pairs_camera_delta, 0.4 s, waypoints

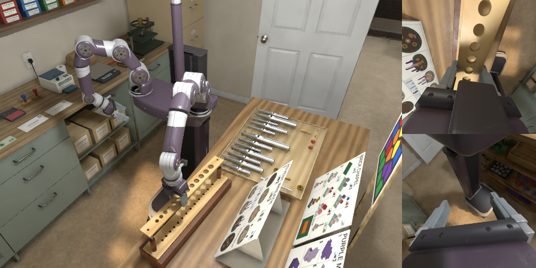R -442 -118 1716, 69 36 62, 34 60 -73, 94. L -91 266 1204, 10 75 65, -82 -32 48, 52. Base. Camera 1147, 0 -77 -63

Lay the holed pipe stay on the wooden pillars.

R: position x=+0 y=+0 z=+0 | L: position x=+10 y=+5 z=-4 rotation rx=+0.5 ry=+0.4 rz=-0.4 grip=-18 | base forward=+0 left=+0 turn_left=+0.0
